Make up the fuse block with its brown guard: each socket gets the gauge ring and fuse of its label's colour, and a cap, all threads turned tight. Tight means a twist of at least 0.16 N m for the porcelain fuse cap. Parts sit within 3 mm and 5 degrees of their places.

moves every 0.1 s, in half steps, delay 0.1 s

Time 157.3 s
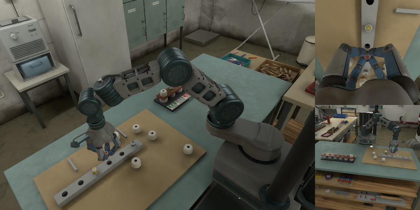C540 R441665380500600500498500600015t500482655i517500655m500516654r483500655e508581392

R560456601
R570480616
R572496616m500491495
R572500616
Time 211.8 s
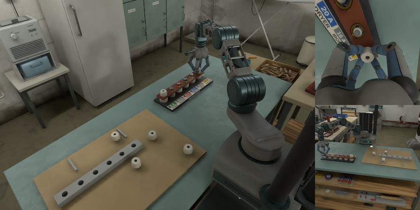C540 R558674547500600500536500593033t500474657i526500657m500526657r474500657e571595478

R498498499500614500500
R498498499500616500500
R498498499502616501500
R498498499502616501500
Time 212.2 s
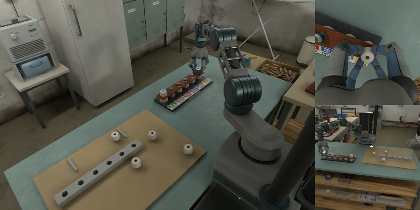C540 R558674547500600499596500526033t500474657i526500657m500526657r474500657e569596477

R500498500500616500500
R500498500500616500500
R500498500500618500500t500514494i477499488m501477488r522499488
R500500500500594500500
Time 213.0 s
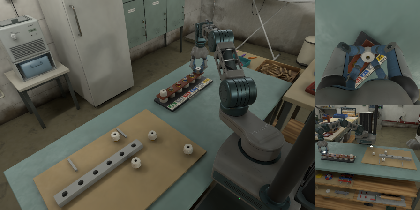C540 R558674547500600500557500418031t500476656i526500657m500526657r476500656e566597476

Rt500510496i482500492m501482492r516500492
Rt500503499i494500498m500494498r506500498
Rt500499500i501500500m500501500r499500500
Rt500497500i503500500m500503500r497500500
Rt500496500i505500500m500505500r495500500
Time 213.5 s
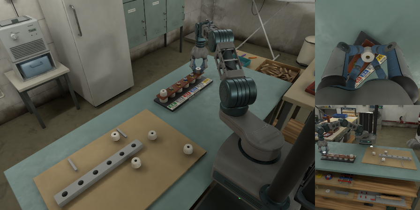C540 R558673547500600500556500417034t500474657i528500657m500527657r474500657e566597476

Rt500493500i506500500m500507500r492500500
Rt500493500m500505500
Rt500496500
R500496500
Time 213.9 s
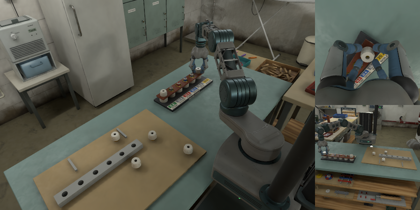C540 R558674547500600500555500417048t500466657i533500657m500533657r467500657e566597476

R500480500
R499458497t500500501r500500501
R493432489
R486418474500496500500
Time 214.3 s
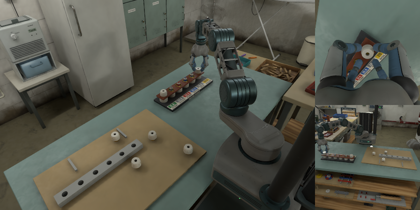C540 R558668547500600500555500417049t500466657i534500657m500534657r466500657e566596476

R465432438498474499500
R446458403498448499500
R434480384498434499500
R434492379500428500500
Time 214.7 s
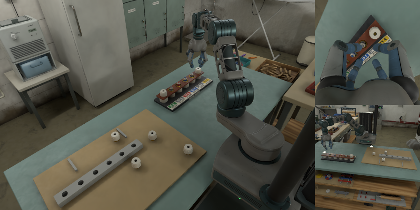C540 R550656532500600500574500432049t500466658i534500657m500534657r466500658e562583464

R436500380498428499500
R436500380498428499500
R433500381498428499500
R435500382498428499500
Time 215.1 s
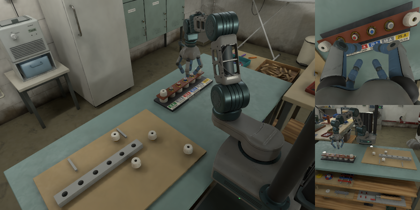C540 R538656511500600501596500472049t500466658i534500657m500534657r466500658e555569444

R436500380498428499500
R434500379498428499500
R433500381498428499500
R435500382498428499500
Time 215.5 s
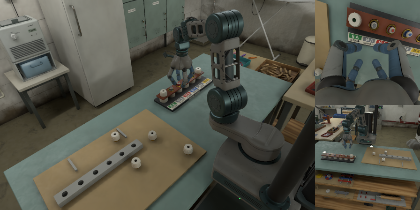C540 R524656486500600501597500524049t500466658i534500657m500534657r466500658e552563425

R435500382498428499500
R435498382498428499500
R433498381498428499500
R435500382498428499500
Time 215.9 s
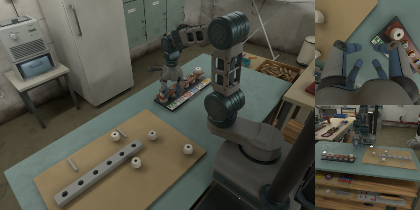C540 R509655458500600501567499574049t500466658i534500657m500534657r466500658e551561409

R435500382498428499500e501496462
R435500382497428501500
R436506384497430501500
R441514390498432499500
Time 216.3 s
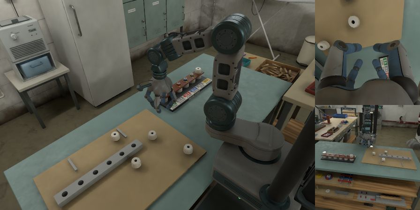C540 R495656434500600500521500598049t500466658i534500657m500534657r466500658e551560400

R451532409500440500500
R464550435499448502500
R482558463497458501500
R492556486497468501500
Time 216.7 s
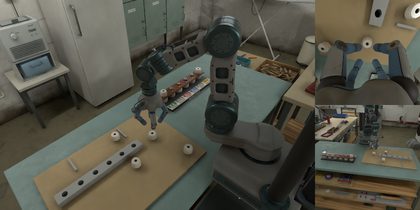C540 R485663416500600500479500598049t500466658i534500657m500534657r466500658e545560397

R500546500499482502500
R501530503
R502514501
hold
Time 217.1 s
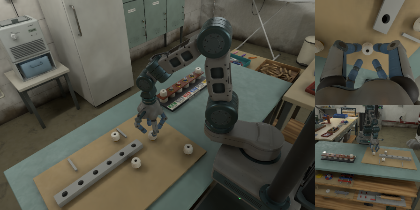C540 R485671416500600500468500595049t500466658i534500657m500534657r466500658e539561399

R499500502500500500500
hold
hold
R500514500
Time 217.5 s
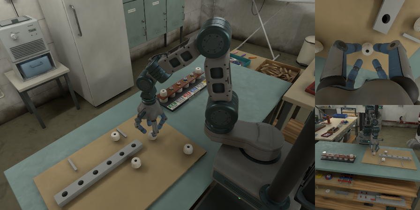C540 R485672416500600500468500595049t500466658i534500657m500534657r466500658e538561399

R500530500
R500538500
R500536500
R502526501
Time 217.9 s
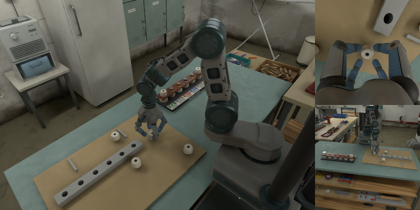C540 R485678416500600500468500595049t500466658i534500657m500534657r466500658e535562400

R502514501
hold
R500502500
hold
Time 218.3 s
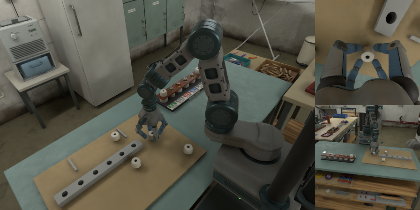C540 R485681416500600500468500595049t500466658i534500657m500534657r466500658e532563401

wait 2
Rt500506500i495500500m500496501r506500500
hold
Rt500506500i495500500m500496500r506500500
Rt500506500i495500500m500494500r506500500
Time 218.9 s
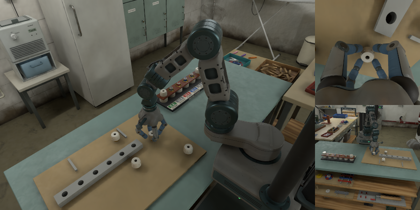C540 R485681416500600500468500595044t500469658i532500657m500532657r468500658e532563401

Rt500506500i495500500m500494500r506500500
Rt500501500i495500500r501500500
Rt500503499i497500499m500497499r504500498
Rt500507496i492500496m500491495r511500495
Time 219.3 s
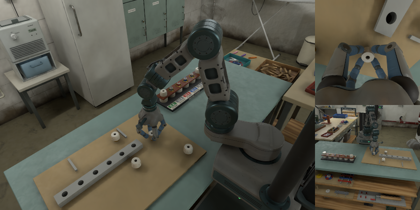C540 R485681416500600500468500595034t500474659i527500658m500528658r473500659e532563401

Rt500511495i487500494m500486493r516500493
Rt500508496i490500495m500489495r512500495
R500490500i490500496
R500472500
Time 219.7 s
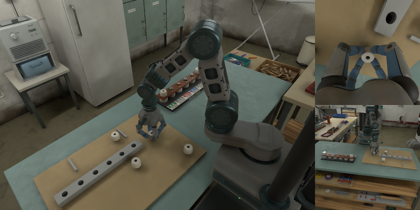C540 R485681416500600500468500595032t500475657i526500657m500527657r474500658e532563401

R500444500
R500418500
R509404516500496500500
R522404544500486500500t500509497i488500495m500487495r514500494
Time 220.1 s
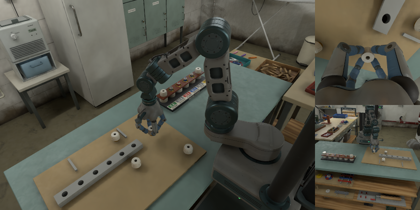C540 R485670416500600500468500595033t500475657i526500657m500527657r474500658e540561398

R538426576499464497500t500510496i486500494m500485494r516500493
R551460602499438497500m500485493
R559486618501420498500
R562496621500414500500
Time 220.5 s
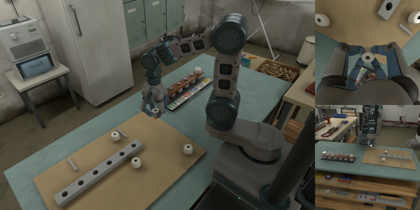C540 R490656427500600500452500588032t500475657i526500657m500526657r475500657e551560402

R562498621500414500500
R562500621500414500500
R562500621501414498500
R562500619501414498500
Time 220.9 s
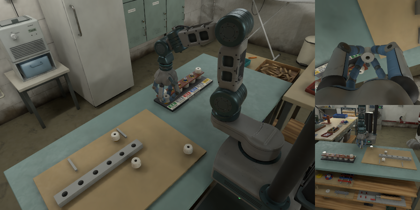C540 R503655452500600499410500544032t500475657i526500657m500526657r475500657e557560415

R560500619502414501500
R562500621502414501500
R562500621502414501500
R560500619502414501500
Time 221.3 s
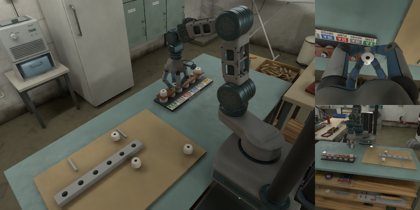C540 R518655480500600499403500476032t500475657i526500657m500526657r475500657e562562430

R560500619502414501500
R560500620502414501500
R560500620502416501500
R557500615502416501500
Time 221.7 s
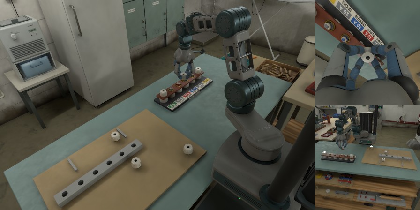C540 R531655505500600499435499424032t500475657i526500657m500526657r475500657e566567446

R554502608502422501500
R548504595502432501500
R537512578502444501500
R528522557502454501500
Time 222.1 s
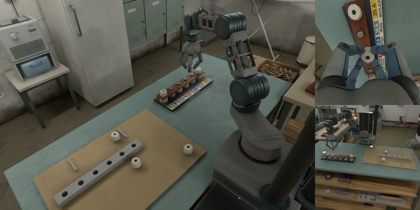C540 R542655527500600499485499401032t500475657i526500657m500526657r475500657e570577462

R516526536503470499500
R505526515503486499500
R499518504
R498508499502500501500
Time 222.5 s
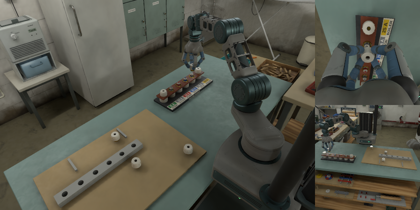C540 R547660536500600499508499400032t500475657i526500657m500526657r475500657e570583469

hold
hold
hold
R500514500500512500500
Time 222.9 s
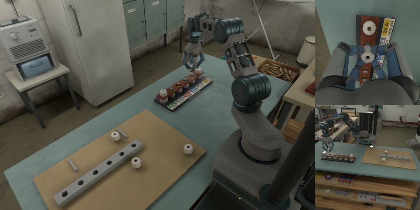C540 R547661536500600500509500400032t500475657i526500657m500526657r475500657e571583469

R500530500500522500500
R500538500500516500500
R499534502
R500528500
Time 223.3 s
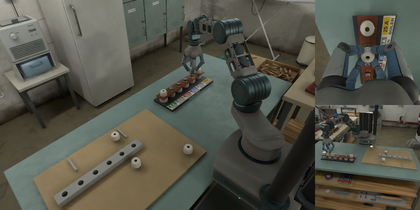C540 R546666536500600500499500400032t500475657i526500657m500526657r475500657e570584470

R500522500
R500514500
R500508500500504500500
R500502500500520500500
